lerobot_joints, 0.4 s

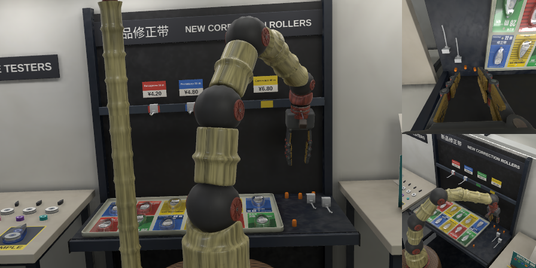R joints 24 11 23 83 10 51 -35, 644 -232 176, 25 4 -97, -10 99 1, 48. Torso joints 39. Base. Camera -988 -133 566, 97 15 -18, 14 -99 -5
{"j1.pos": 24.1, "j2.pos": 11.0, "j3.pos": 22.7, "j4.pos": 82.6, "j5.pos": 10.2, "j6.pos": 51.3, "j7.pos": -35.3, "grip.pos": 37, "t1.pos": 39.1, "forward.pos": 0.0, "left.pos": 0.0, "turn_left.pos": 0.0}

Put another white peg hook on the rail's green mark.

{"j1.pos": 27.5, "j2.pos": 15.5, "j3.pos": 25.3, "j4.pos": 81.3, "j5.pos": 11.1, "j6.pos": 45.4, "j7.pos": -39.4, "grip.pos": 37, "t1.pos": 39.1, "forward.pos": 0.0, "left.pos": 0.0, "turn_left.pos": 0.0}
